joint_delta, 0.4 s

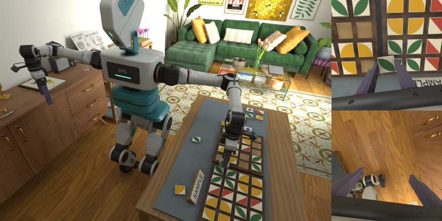R joints 127 81 -107 116 -76 105 -119, 350 -390 240, 0 0 -100, -42 -91 0, 128. L joints 100 114 -104 101 -95 86 86, 233 613 74, 0 0 -100, 99 15 0, 44. Torso joints 276. Base. Camera 951 598 818, -76 -32 -57, -40 91 2

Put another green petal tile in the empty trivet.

R501499501499501501500500 L500534507354505492263496 T499 B500500500
